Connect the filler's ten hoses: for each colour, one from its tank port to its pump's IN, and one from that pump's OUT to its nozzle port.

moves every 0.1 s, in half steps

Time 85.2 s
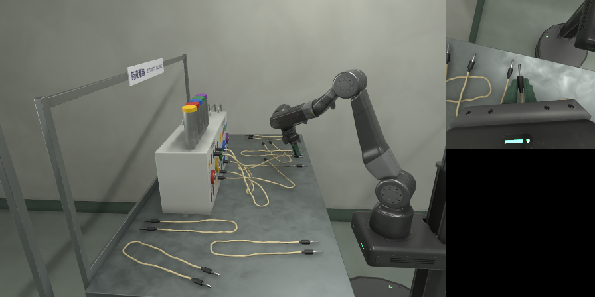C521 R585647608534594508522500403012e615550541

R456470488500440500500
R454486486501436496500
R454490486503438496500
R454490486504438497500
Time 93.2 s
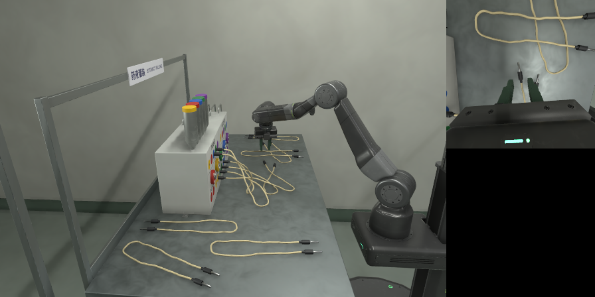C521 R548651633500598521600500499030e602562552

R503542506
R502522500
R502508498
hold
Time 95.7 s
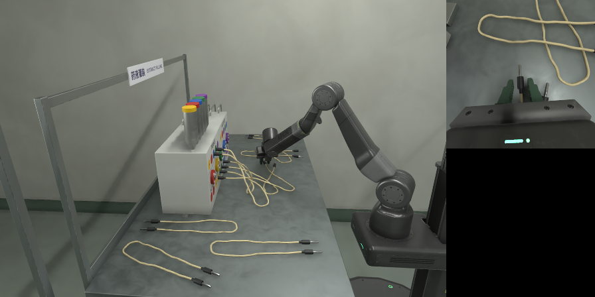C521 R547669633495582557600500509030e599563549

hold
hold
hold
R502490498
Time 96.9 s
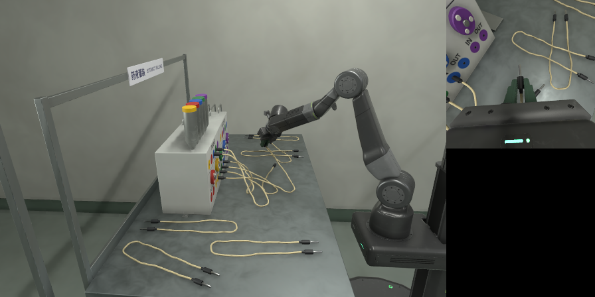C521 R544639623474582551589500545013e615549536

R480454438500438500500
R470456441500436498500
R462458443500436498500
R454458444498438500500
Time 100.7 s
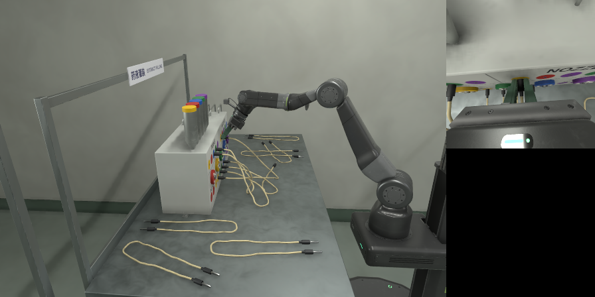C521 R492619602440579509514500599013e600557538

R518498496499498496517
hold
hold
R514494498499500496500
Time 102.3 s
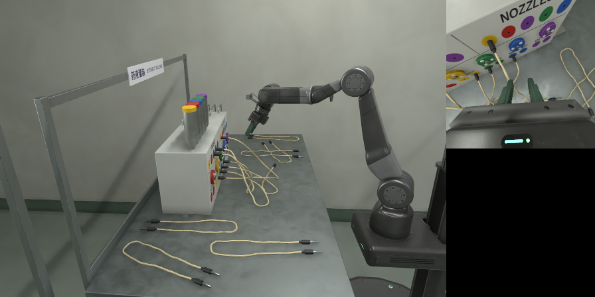C521 R525617605459587526554501584030e618546530

R566536523493560491500
R564536524493560491500
R562534524491562491500
R558536524489562493500
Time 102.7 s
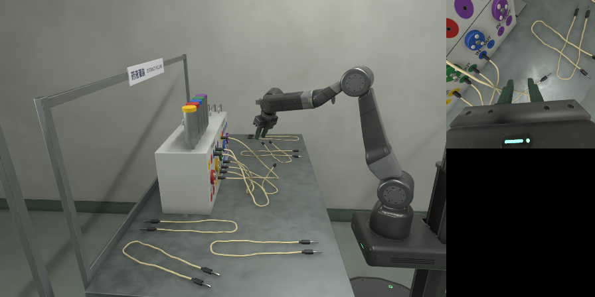C521 R539625610480592535586500550030e617546531

R552536525489562495500
R546536526489562495500
R542536527488560498500
R542538527488560500500
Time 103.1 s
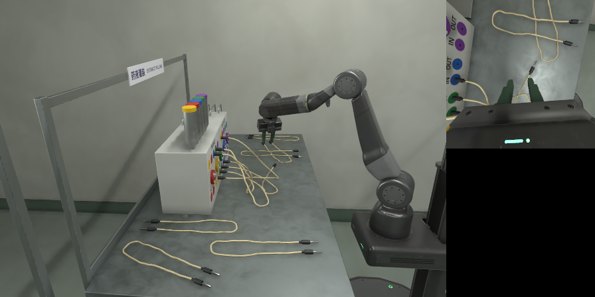C521 R550634616498595531600500506030e613550536

R544540526488562502500
R542546525488560504500
R535556521490552503500
R526568515494536503500
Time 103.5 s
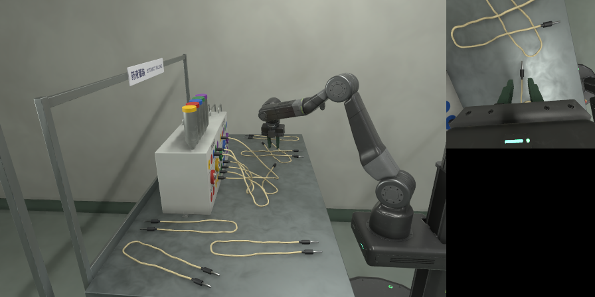C521 R558645622508597521592500462030e609555545

R515564506496520501500
R506544501498508500500
R502524498
hold
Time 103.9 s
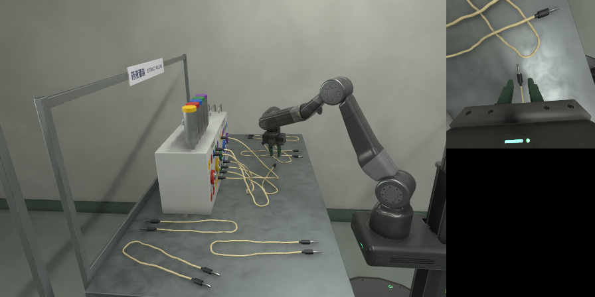C521 R560656624510598518588500453030e606558548

hold
hold
R500504498511498494500
R500510498523496489500
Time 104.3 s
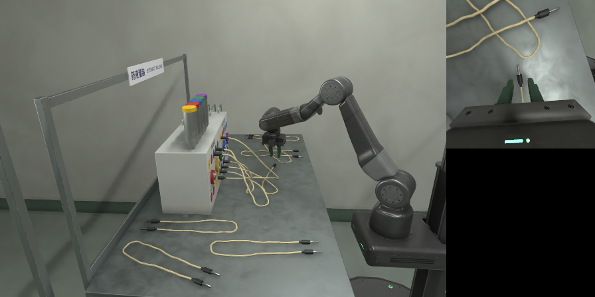C521 R560656624510598519588500453030e606558548

R500518498538494481500
R498526498549492475500
R496534497547492477500
R496538497540494484500
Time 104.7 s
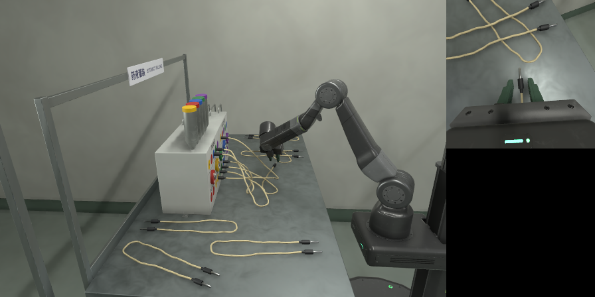C521 R559662623524582551591499458030e599560544

R498534498523496491500
R500526498508498497500
R502512498
R504502497
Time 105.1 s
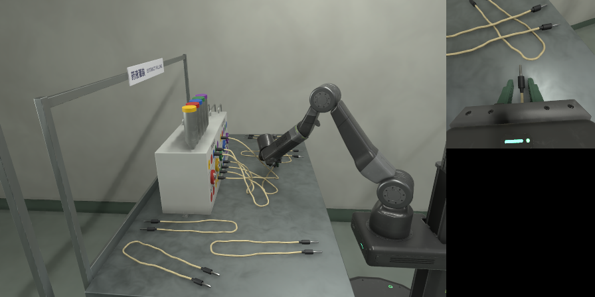C521 R559668623527576560591500460030e595563544

hold
hold
R500498498500500500470
hold
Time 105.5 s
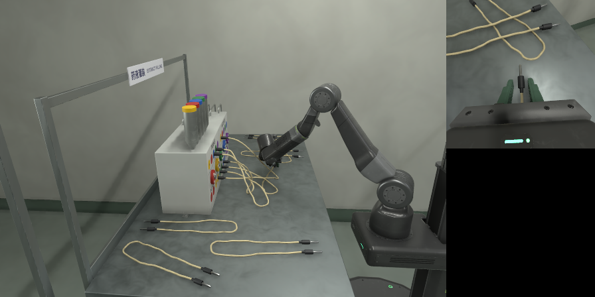C521 R559668623527576560592500460030e595563544

hold
hold
hold
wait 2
R502486500
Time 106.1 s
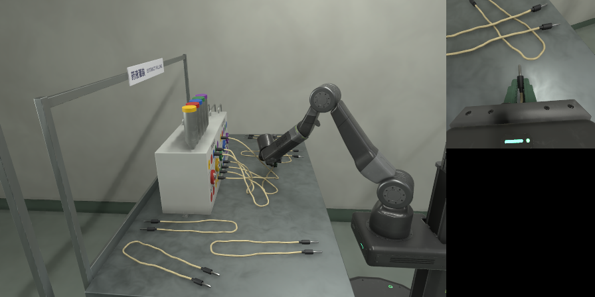C521 R559668623527576560592500460013e595563544

R502470500
R502442498500498500500
R498418498502494500500
R490406503502480500500
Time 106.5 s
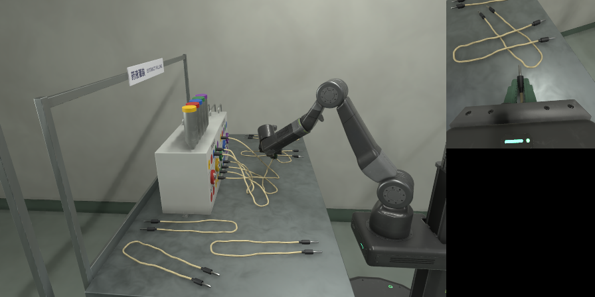C521 R558657623525575561592500462013e600558541

R483410508500466500500
R476428513500454500500
R470448516500444500500
R468462516500442500500
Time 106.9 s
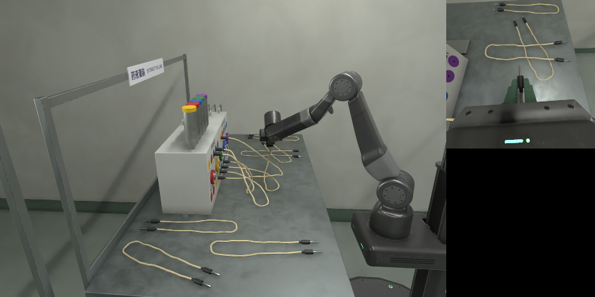C521 R552640627500576565600499500013e610551537

R468468514500440502500
R470470514500440502500
R472468514500442500500
R472470514500448500500
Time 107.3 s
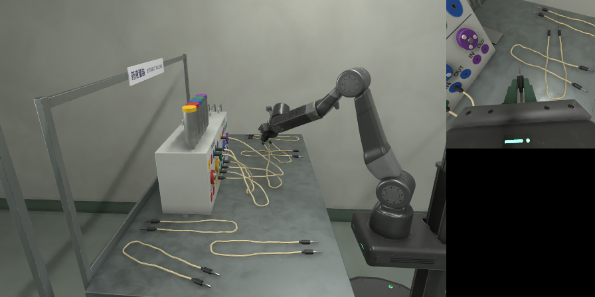C521 R545633631471575559590500544013e617548536

R473474512500452500500
R477476511500454500500
R479478511500456498500
R477478511500454498500
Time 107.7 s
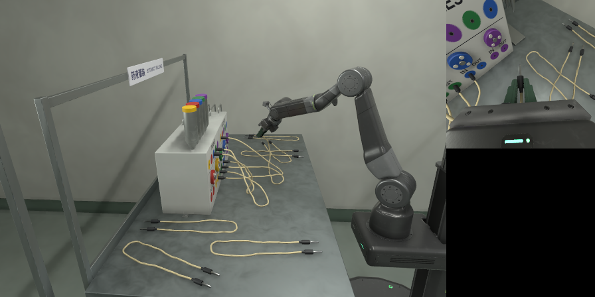C521 R539629634453576546570500571013e619548539

R473476510500450500500
R469472512500446500500
R464470515500442500500
R450472515500442500500
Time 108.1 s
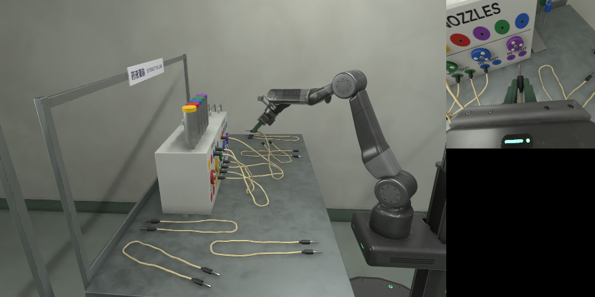C521 R531623637439575523535500594013e617552547

R434476517500448502500
R423486514500466502500
R423496510500484500500
R440498506500494500500
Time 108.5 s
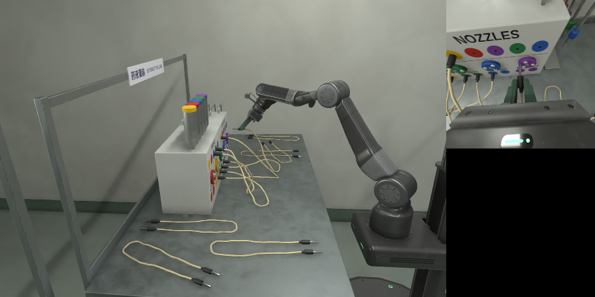C521 R516621640435575509514500599013e607563558

R466498503
R488496500
R498498498
hold
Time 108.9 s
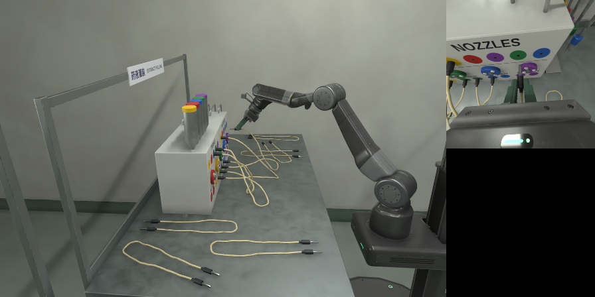C521 R511621641435575509514500599013e604566560

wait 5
R501498496
hold
hold
hold
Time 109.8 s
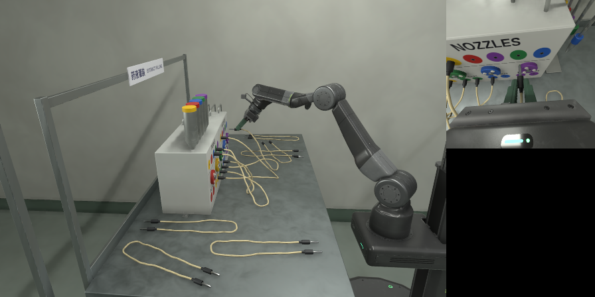C521 R511621641435575509514501599013e604566560

R496492499
R488486500
R482488500
R480490501
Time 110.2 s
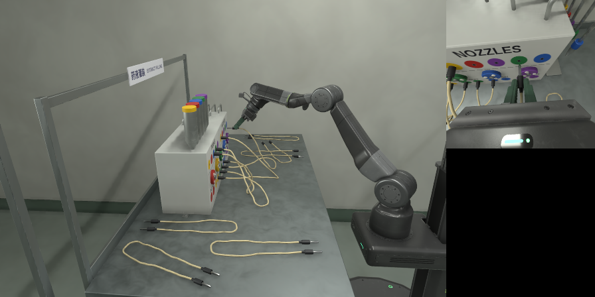C521 R508619641435575508514501599013e602567561

R480492501
R482496500502500502500
R478496501
R472496502500500502500
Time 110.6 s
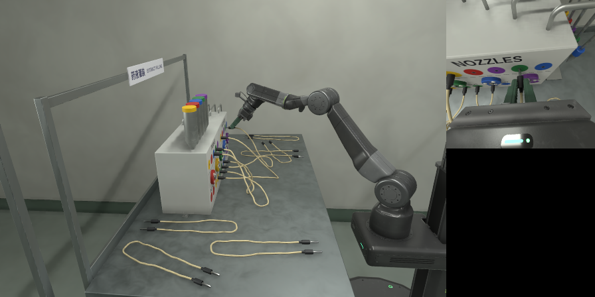C521 R503619642435575509513500599013e599570562

R468498502501500506500
R464498503501500508500
R456496506
R450498507503502506500
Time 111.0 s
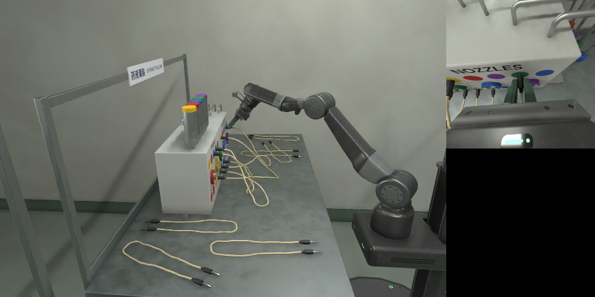C521 R499619643434575507512501599013e595576564

R456498506505502509500
R466498505506502515500
R466498505504502512500
R472498504503502506500
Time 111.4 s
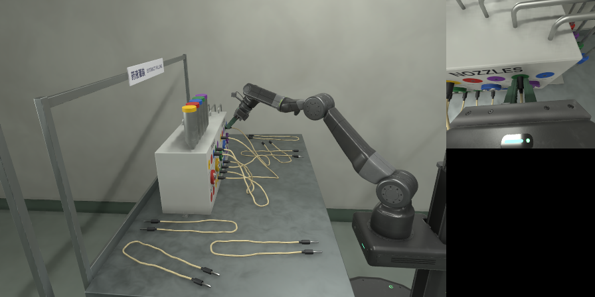C521 R499619643434575507513501599013e594577565

R488498502502502502500
R506498497504502501500
R510498497
R508498497500500500500
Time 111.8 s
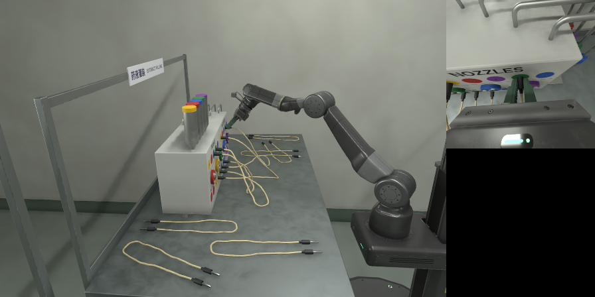C521 R499619642434575509514499599013e595574563

hold
hold
R506498497500500500517
hold
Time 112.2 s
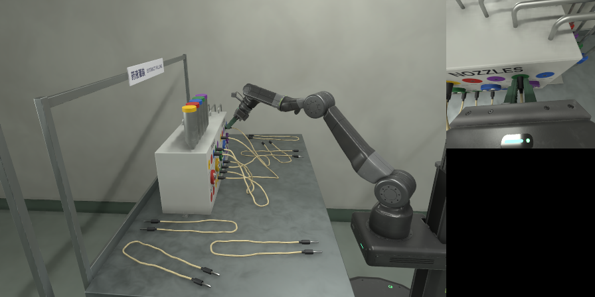C521 R499619642434574509513500599013e595574563

R508498497500500498500
hold
R504496497
R512492496500500498500
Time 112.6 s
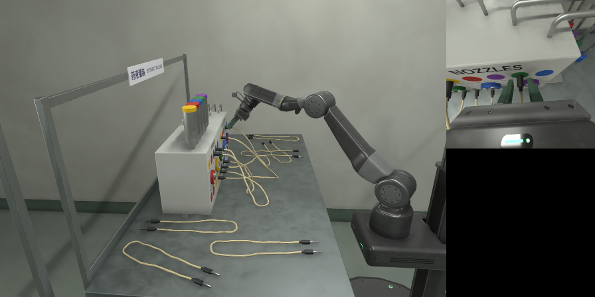C521 R500619642435575509513500599030e596574563

R525484495499500494500
R547472492498502488500
R565468491498506482500
R580472497497520480500
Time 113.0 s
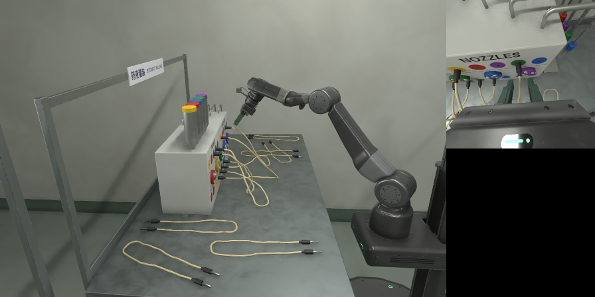C521 R511613642443582510518500598030e599569561

R585484505496536482500
R580496511496548486500
R571510517496556488500
R563518518495558491500
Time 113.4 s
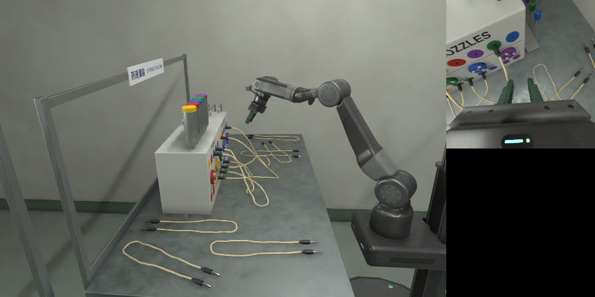C521 R528614645459587526553500585030e606561555

R557522521495560493500
R555520521497560494500
R555522519495558495500
R557522519496558497500
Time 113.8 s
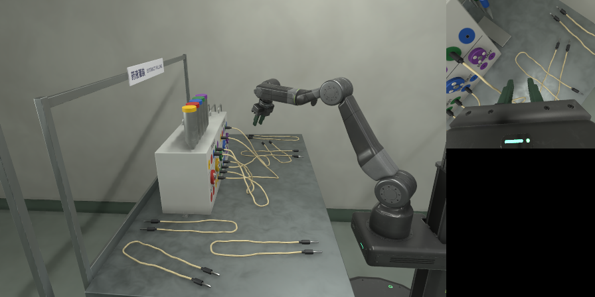C521 R540619650477590537585500553030e608559553

R557522521496560497500
R557520521494560497500
R557522521494560499500
R557520521494560499500
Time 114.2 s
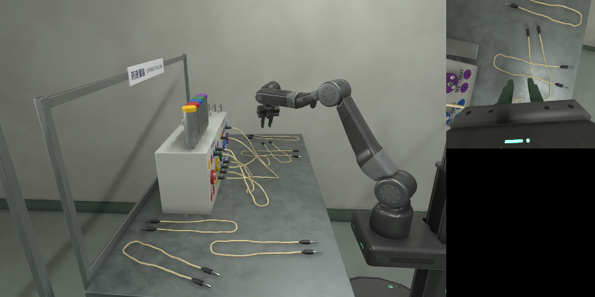C521 R553624655496592539600500509030e607561556

R557520519494560499500
R557522519494560501500
R557522519494560503500
R557522521494558503500
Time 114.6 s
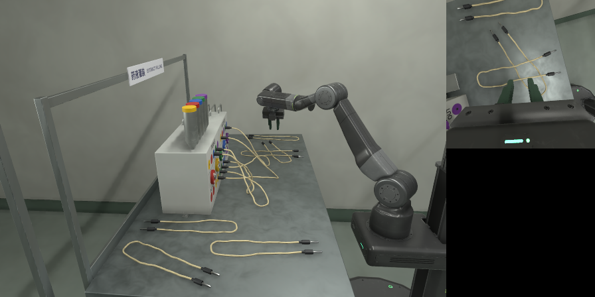C521 R564629659510594533595500469030e606565562

R557520519494558503500
R557520519494560503500
R557522519495560505500
R557522519495558505500
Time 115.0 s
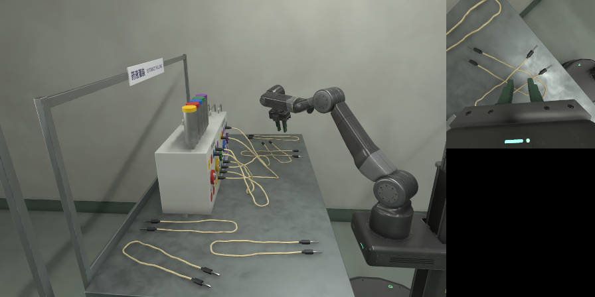C521 R578635665521596519568500426030e607571570

R557520519497558504500
R555522519497558504500
R555524519497558506500
R557530521499558506500
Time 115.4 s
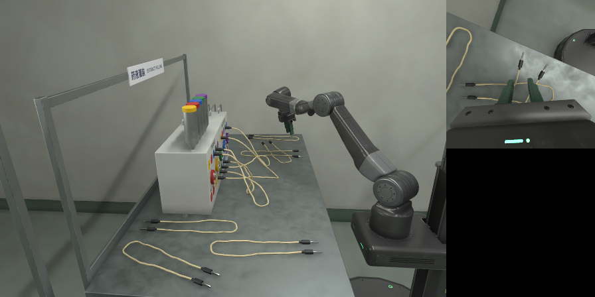C521 R590640669523597506528500404030e610578579

R555538517501556506500
R542554512501544504500
R527560506501528504500
R512552502500514502500
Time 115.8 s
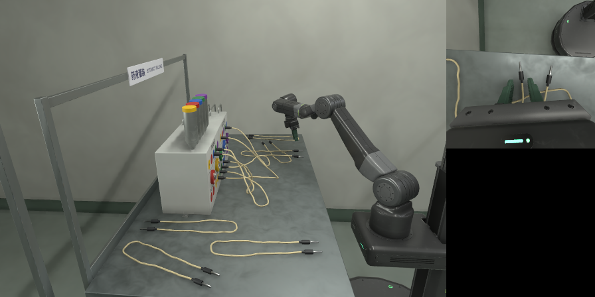C521 R597651672521598500501500400030e613582585

R504532499
R502514498
hold
hold
hold
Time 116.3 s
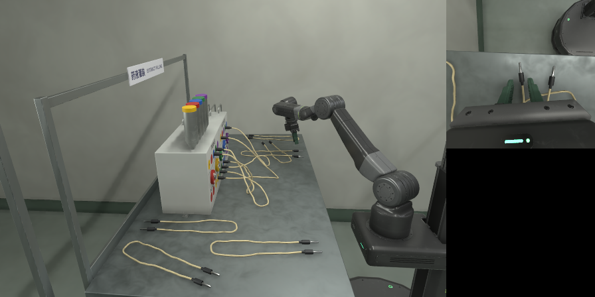C521 R598656672521598500499500400030e613583586

R502504498501498492500
R502510498499496480500
R502520498499494466500
R504528499502494455500
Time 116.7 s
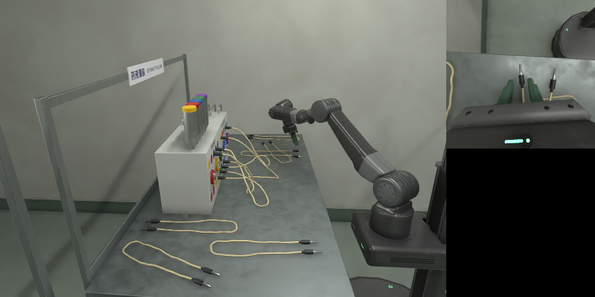C521 R598658672531595500501500400030e609588587

R504536497502494457500
R504540497502496467500
R504534497502498482500
R504524497
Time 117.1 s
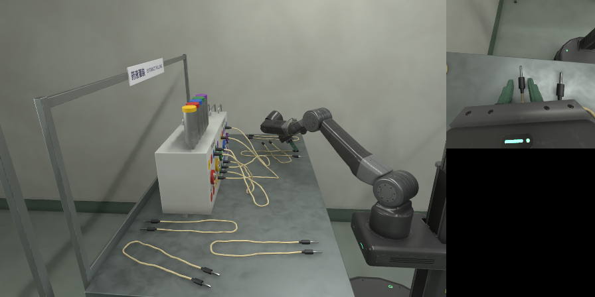C521 R598666672556583503505500400030e602598589

R502510498
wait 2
R502498498
R502498498500500500470
hold
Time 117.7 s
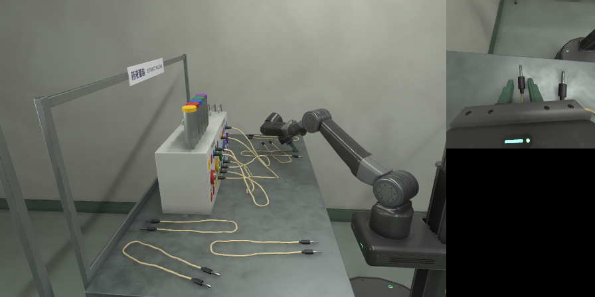C521 R598669672557582503505500400030e601599589

hold
hold
hold
hold
R502496498
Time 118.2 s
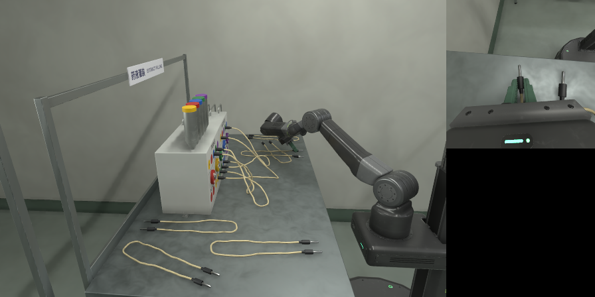C521 R598669672557582503505500400013e601599589

R502486498501500504500
R502472498499500508500
R502448498498498514500
R499426496499494520500
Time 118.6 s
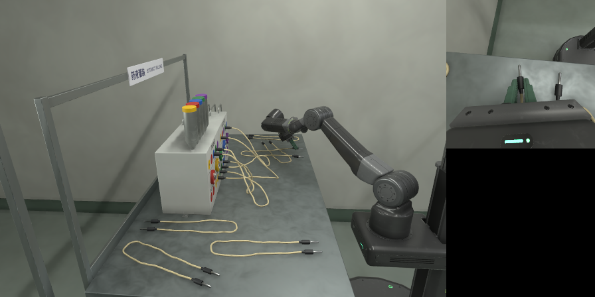C521 R598663672552585503505500400013e603595588

R488416489499480520500
R474420483498464518500
R461440477497452510500
R454466476498444502500
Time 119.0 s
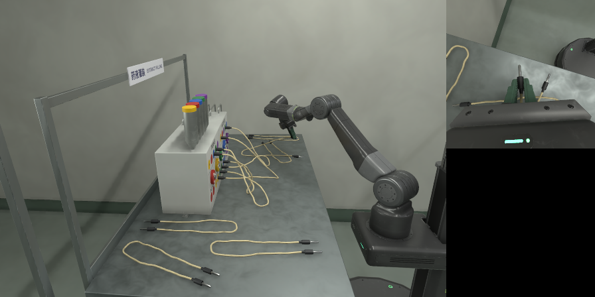C521 R593646669539591512530500405013e607580579

R452484474500438498500
R452486474502438498500
R452488474504438497500
R452490474504440497500
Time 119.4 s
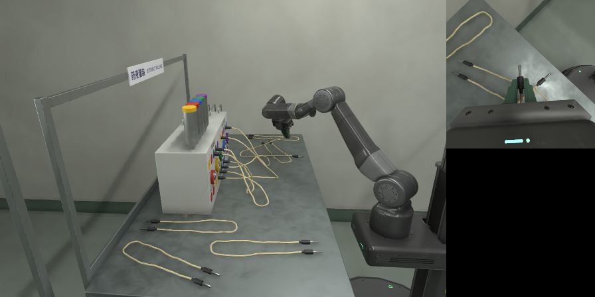C521 R582644664531590530571500429013e607569568

R454490474504440497500
R454490472504438499500
R454490472504438499500
R452492472504440499500
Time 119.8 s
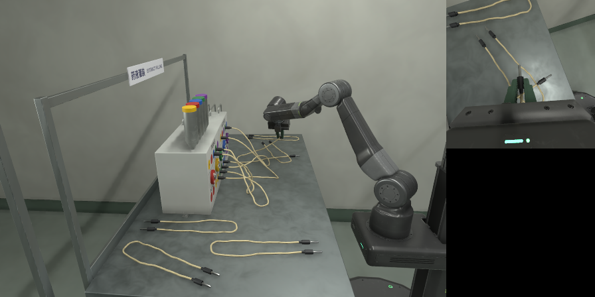C521 R571642659514589544595500470013e609562559

R452494474504440499500
R452496474504438499500
R452500472504438501500
R454502472504438501500
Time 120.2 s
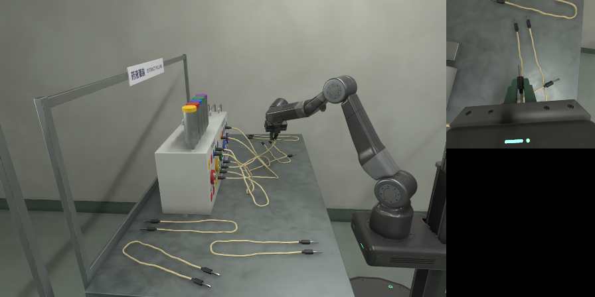C521 R561642654495587549599500510013e612557553

R454504474504438501500
R452504474502440502500
R454506472503440504500
R454506472503438504500
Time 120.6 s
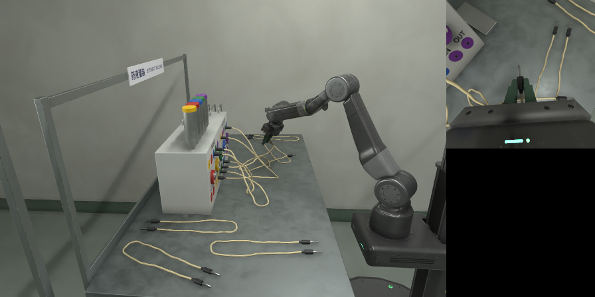C521 R549643647469585542581500559013e613556551

R454504472504436503500
R452506472503438504500
R448508475503438504500
R442514476503440504500
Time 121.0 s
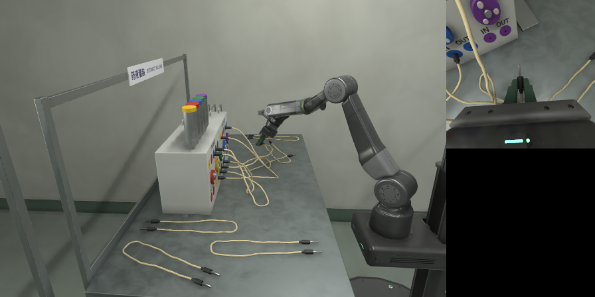C521 R540645642452584527550500587013e612558555

R427524480501448504500
R414534487501458504500
R415540497500474502500
R424538502500488502500
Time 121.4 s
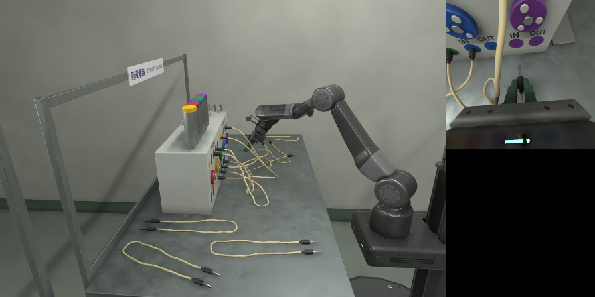C521 R522651639444582509516500599013e602569563

R446528503
R468516502
R488506502
R498500500
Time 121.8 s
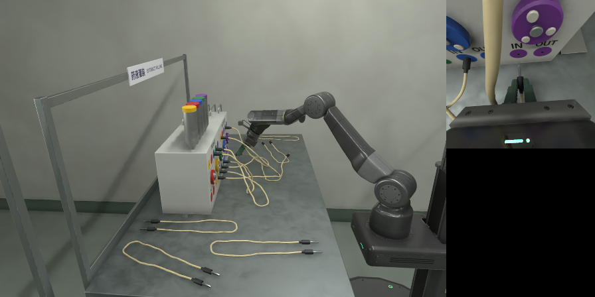C521 R511657640443582507513500599013e596575565

hold
hold
R502498498
hold
R498494498
